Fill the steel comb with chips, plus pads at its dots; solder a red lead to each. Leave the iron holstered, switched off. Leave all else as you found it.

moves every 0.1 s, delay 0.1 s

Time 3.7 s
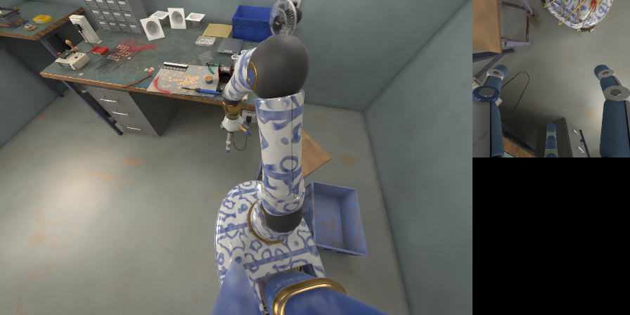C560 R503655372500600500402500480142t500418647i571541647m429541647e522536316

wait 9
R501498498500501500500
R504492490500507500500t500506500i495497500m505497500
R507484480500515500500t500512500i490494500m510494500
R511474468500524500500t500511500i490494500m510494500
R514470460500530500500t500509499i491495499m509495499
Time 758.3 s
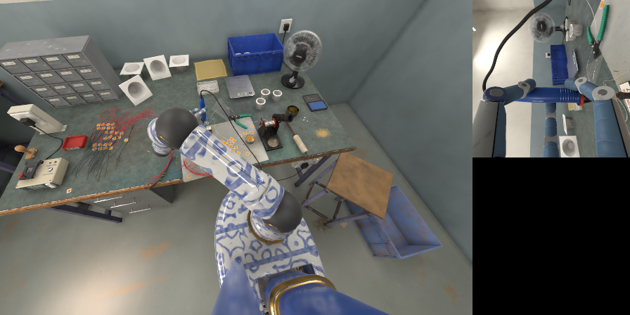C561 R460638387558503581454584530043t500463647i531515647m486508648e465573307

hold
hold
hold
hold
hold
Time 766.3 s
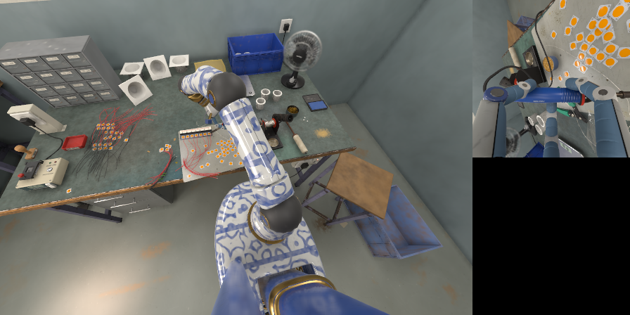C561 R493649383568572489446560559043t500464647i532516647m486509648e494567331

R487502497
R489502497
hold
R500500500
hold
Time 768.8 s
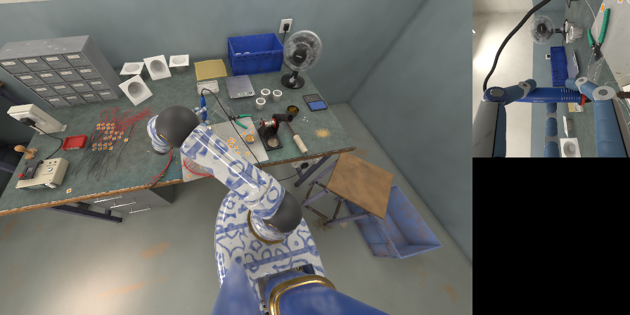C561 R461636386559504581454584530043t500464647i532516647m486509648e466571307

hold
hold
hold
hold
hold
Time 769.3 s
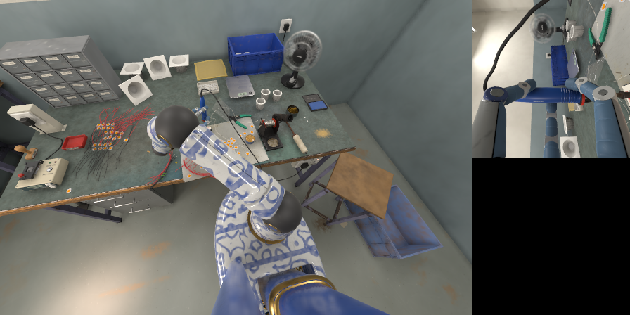C561 R461636386558504581454584529043t500464647i532516647m486509648e466571306

R503498502498505503500
R507497504496511507500
R510496506494518512500
R513496506493522516500
R515499505492525518500
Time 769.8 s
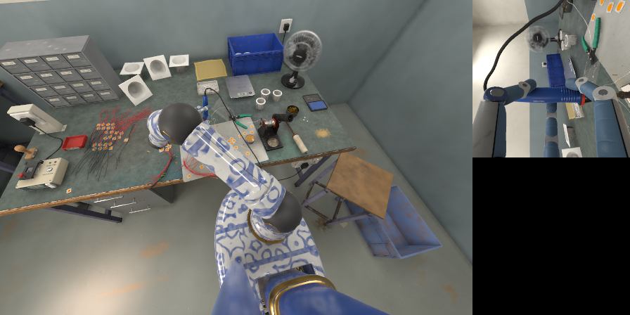C561 R464636387569513571451581532043t500464647i532516647m486509648e468570309

R516503502491527519500
R515508499490528520500
R515513495490529521500
R514518491490530521500
R512521489490530521500
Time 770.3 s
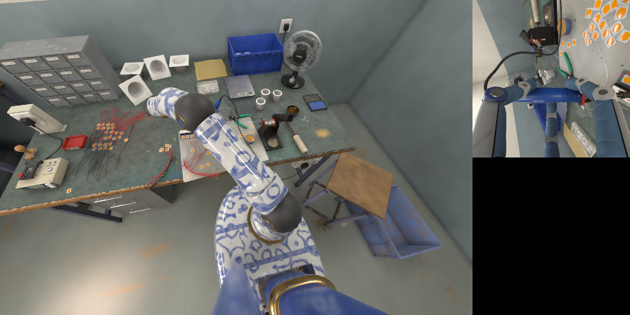C561 R471639387582545534444570544043t500464647i532516647m486509648e476573321

R509521488491526518500
R506517489493520514500
R503510493496511508500
hold
hold
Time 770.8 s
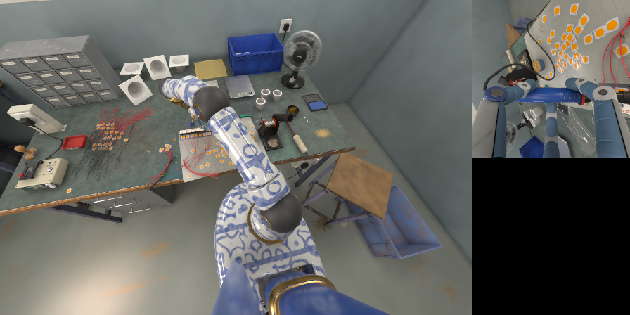C561 R475649380569572490446560560043t500464647i532516647m486509648e484576330

hold
hold
hold
hold
R507499500
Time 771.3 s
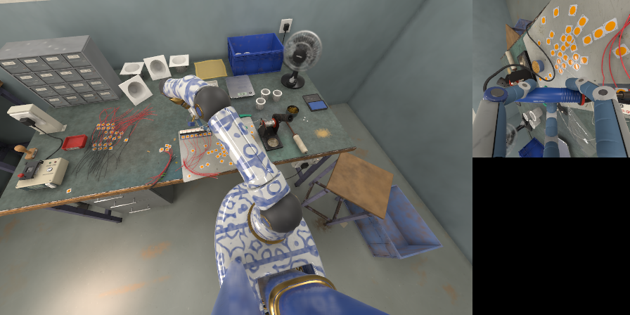C561 R475650380569572489446560560043t500464647i532516647m486509648e484576330

R514499501
R520499502
R521500503e515490504
R520502502e514491504
R517503502e510493502
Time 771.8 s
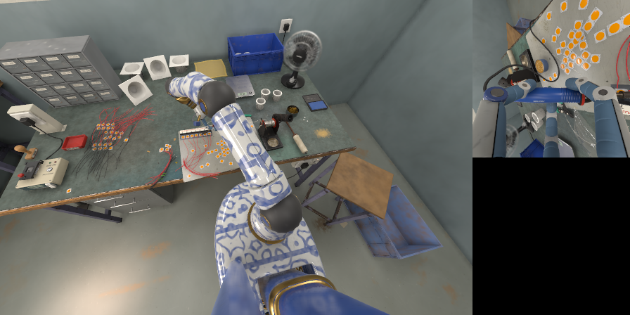C561 R481650380569572490447560560043t500464647i532516647m486509648e488572331

R510503501
hold
hold
hold
hold
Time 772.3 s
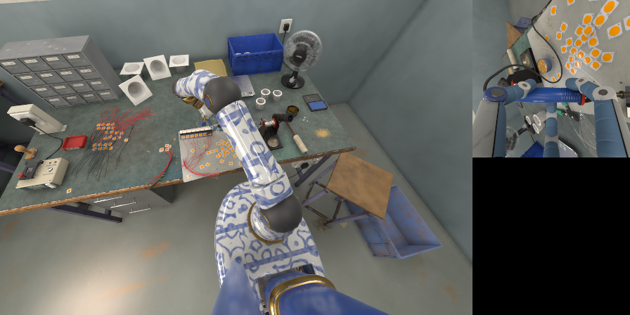C561 R487651381569572489446560560043t500464647i532516647m486509648e491570331

R500500500
R499501500
hold
hold
hold
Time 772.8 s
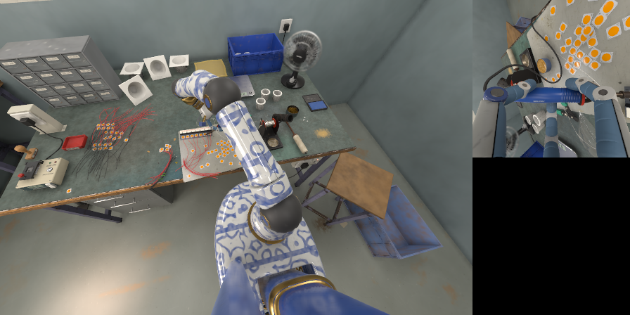C561 R487651381569572489446560560043t500464647i532516647m486509648e490571331

hold
hold
R501500500
hold
hold
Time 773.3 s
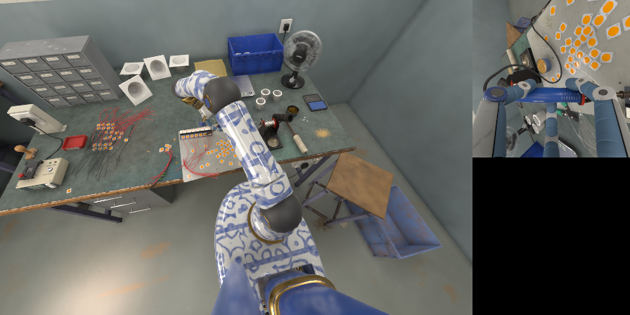C561 R487651381569572489446560560043t500464647i532516647m486509648e491571331

R501500500
hold
R502500501
hold
hold
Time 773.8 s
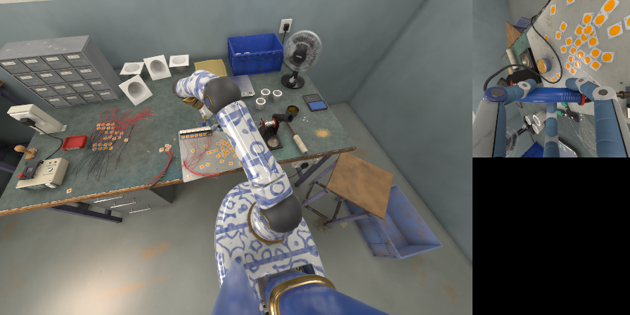C561 R487652381569572489446560560043t500464647i532516647m486509648e491571331

hold
hold
hold
hold
hold
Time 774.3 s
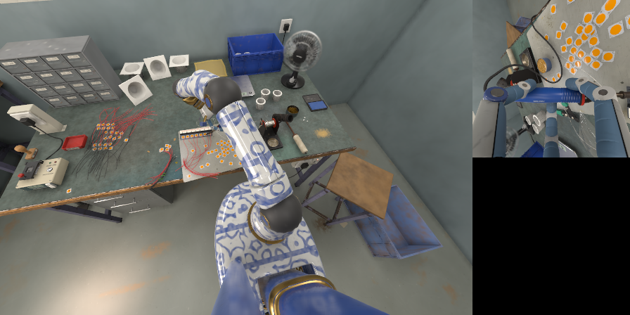C561 R488652381569572489446560560043t500464647i532516647m486509648e491571331

hold
R500500499
hold
hold
R501499499
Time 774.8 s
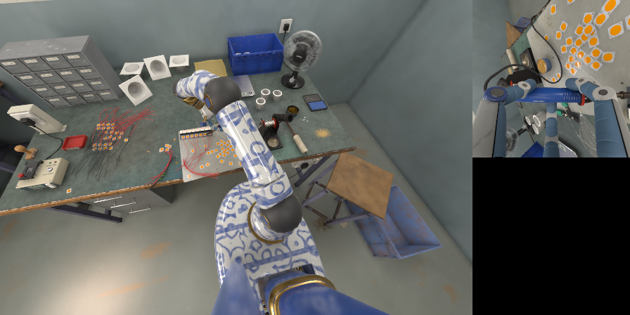C561 R488652381569572489446560560043t500464647i532516647m486509648e491571331

hold
hold
hold
hold
hold
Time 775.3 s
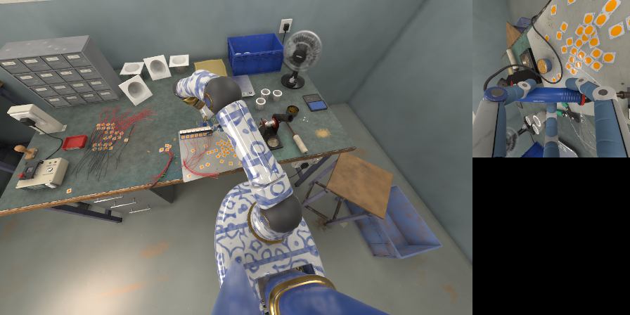C561 R488652381569572489446560560043t500464647i532516647m486509648e491570331

hold
hold
hold
R500498500
R500496500
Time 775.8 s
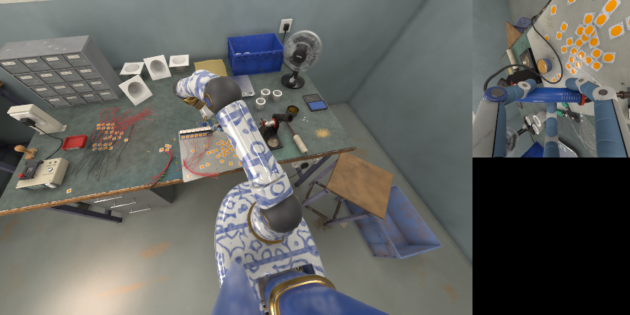C561 R488652381569572489446560560043t500464647i532516647m486509648e491570331

R500497503
R500499505
R500500504
hold
hold
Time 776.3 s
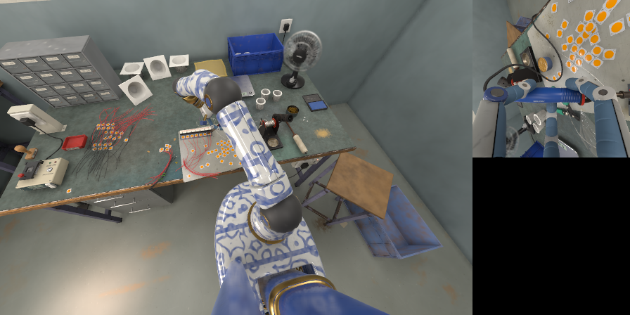C561 R488651382569572489447560560043t500464647i532516647m486509648e491571332

hold
hold
R500500501
R500501502
hold
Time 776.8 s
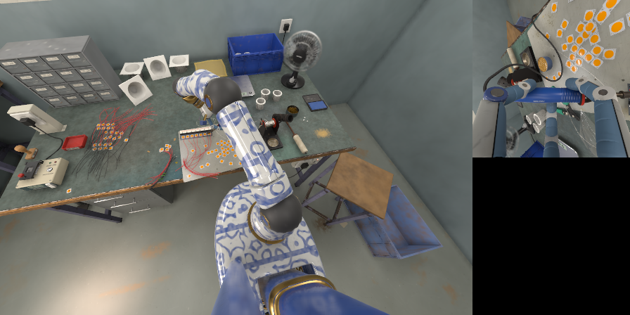C561 R488651383569572489446560560043t500464647i532516647m486509648e491571332

R500501500
R500501500
hold
hold
hold
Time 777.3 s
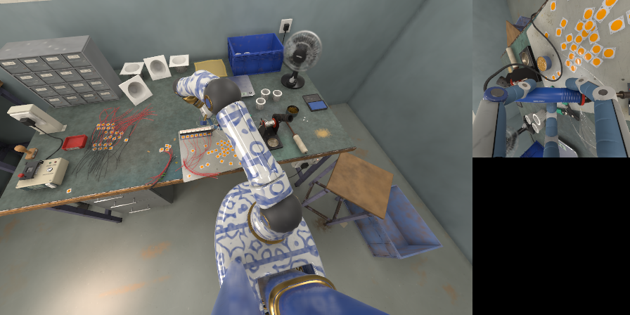C561 R488652383569572489447560560043t500464647i532516647m486509648e491572332

hold
hold
R500499499
hold
R500500499
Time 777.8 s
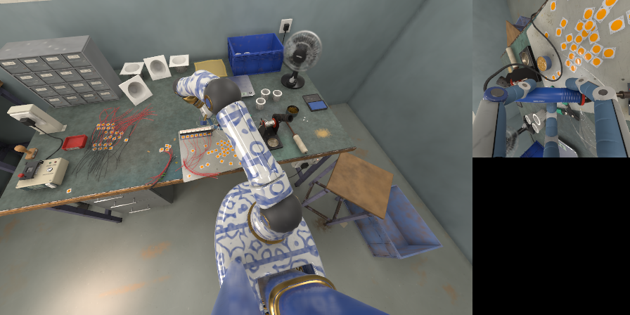C561 R488652383569572489446560560043t500464647i532516647m486509648e491572332

R500500499
R500500498
hold
R501499499
R501499499
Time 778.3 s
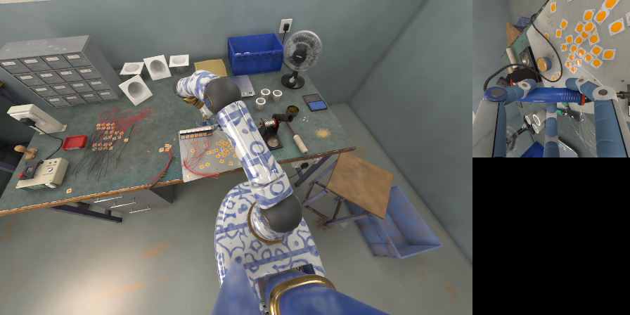C561 R488652382569572490446560560043t500464647i532516647m486509648e491571332

hold
hold
hold
hold
hold
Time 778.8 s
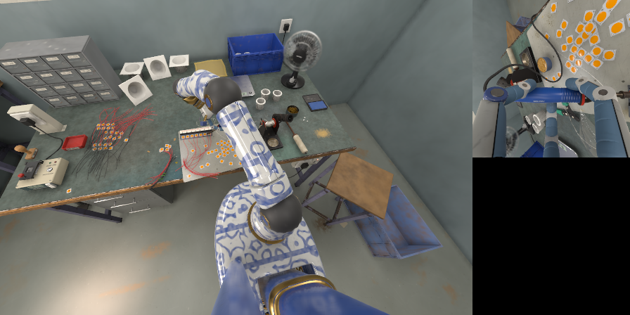C561 R488651382569572489446560560043t500464647i532516647m486509648e491571332

hold
R500500499
hold
R501500499
hold
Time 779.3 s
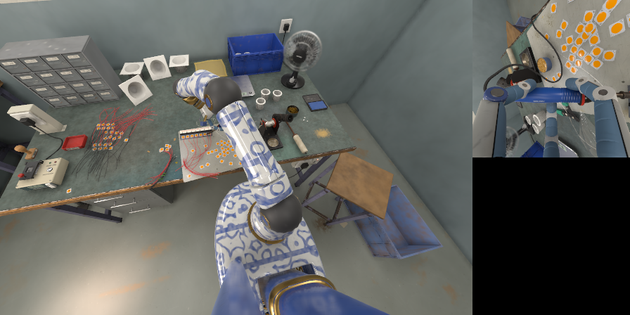C561 R488652382569572489446560560043t500464647i532516647m486509648e491571332

hold
hold
hold
hold
hold
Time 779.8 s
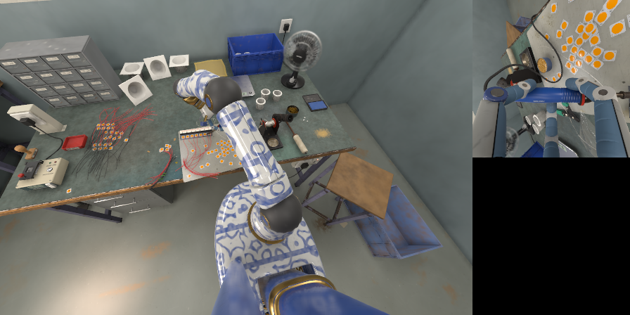C561 R488652382569572489446560560043t500464647i532516647m486509648e491571332

R500499499
hold
hold
hold
R500500500
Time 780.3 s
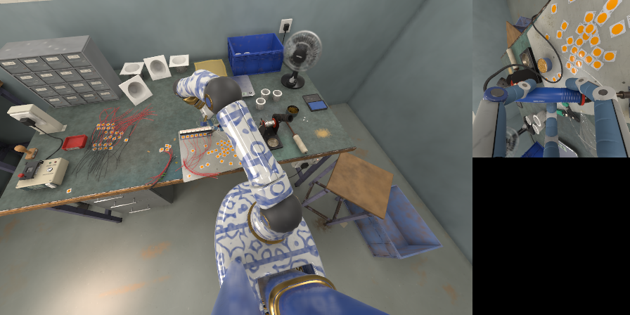C561 R488652382569572489446560560043t500464647i532516647m486509648e491570331

hold
hold
hold
hold
hold
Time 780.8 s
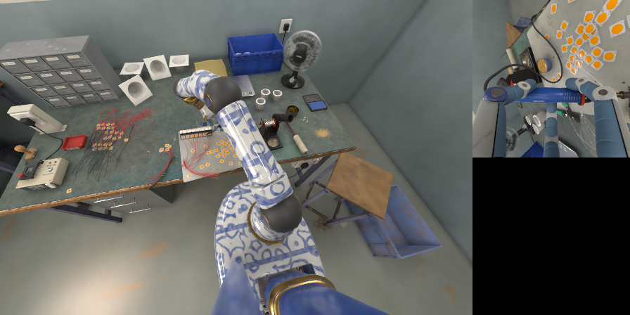C561 R488652382569572489446560560043t500464647i532516647m486509648e491571331

hold
hold
hold
hold
hold
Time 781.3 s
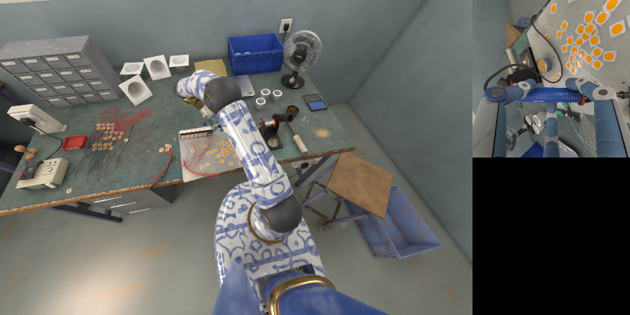C561 R488652382569572489446560560043t500464647i532516647m486509648e491571331

hold
hold
hold
hold
hold
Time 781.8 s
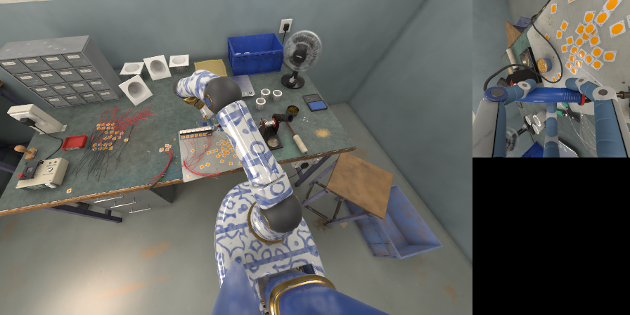C561 R488652382569572489446560560043t500464647i532516647m486509648e491571331

hold
hold
hold
hold
hold
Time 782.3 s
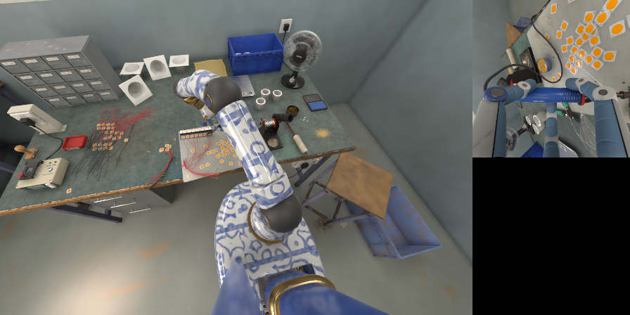C561 R488652382569572489446560560043t500464647i532516647m486509648e491571331

hold
hold
hold
hold
hold
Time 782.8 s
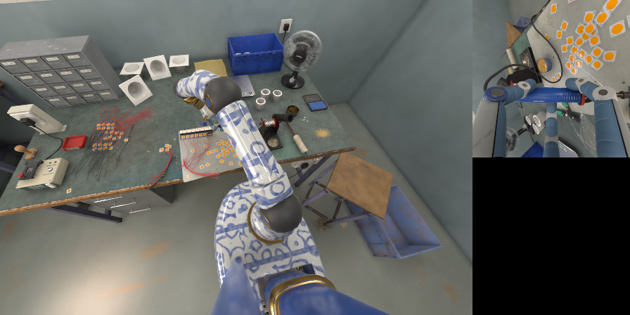C561 R488652382569572489446560560043t500464647i532516647m486509648e491571331

R500497500
R501494500
R504494500
R507496501
R505498501
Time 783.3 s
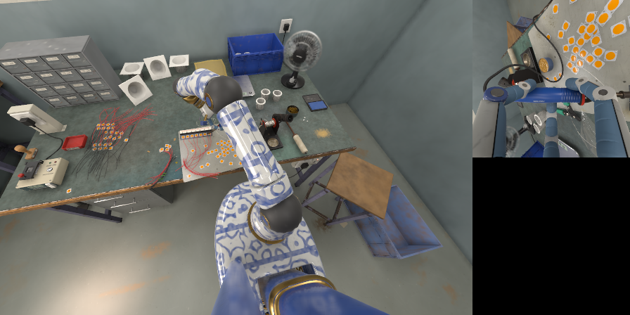C561 R489650382569572489446560560043t500464647i532516647m486509648e492570331

hold
hold
hold
hold
hold
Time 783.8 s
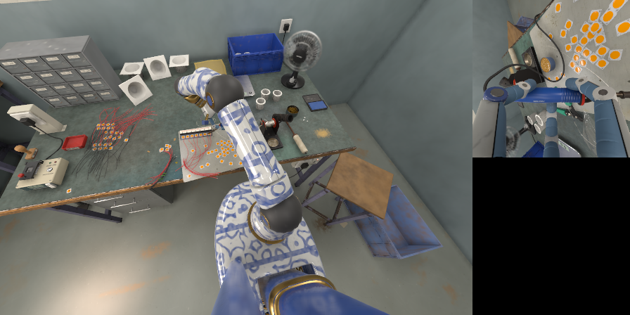C561 R490650382569572489446560560043t500464647i532516647m486509648e492569331

hold
hold
hold
hold
hold
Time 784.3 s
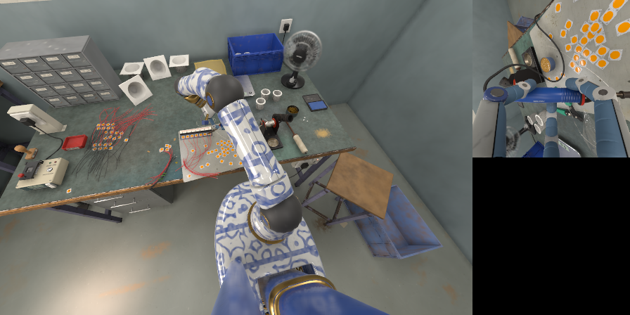C561 R490650382569572489446560560043t500464647i532516647m486509648e492569331

hold
hold
R508491494500505500500
R516483487500511500500
R530478479499516499500
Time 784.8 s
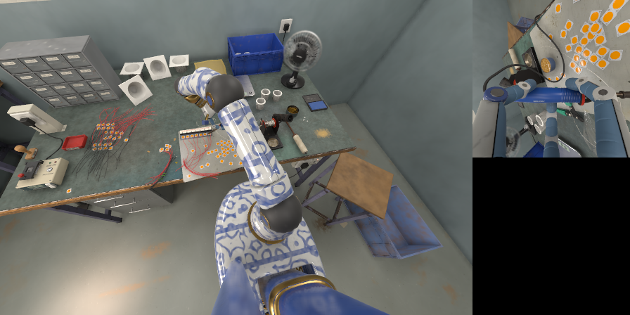C561 R491649381568572488448560561043t500464647i532516647m486509648e493568331

R540479475499518499500
R547483474499519499500
R549486474500519500500
R548492471500523499500
R547496467499527499500
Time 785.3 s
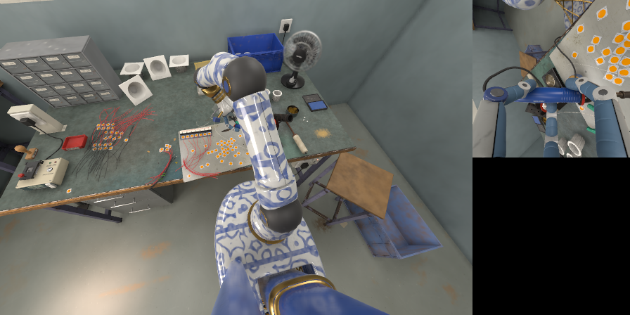C561 R508640369563571470467560572043t500464647i532516647m486509648e505555326

R543500465499533499500
R539503466499535500500
R532510473499528500500
R523515482500519500500
R512514492500509500500
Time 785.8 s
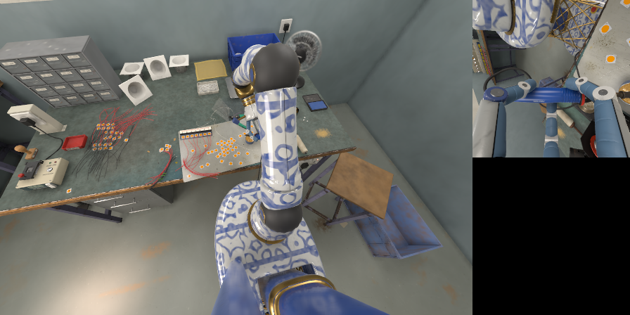C561 R531641351538571440510561579043t500464647i532516647m486509648e519548323

R504510498500503500500
hold
R500502500
hold
hold
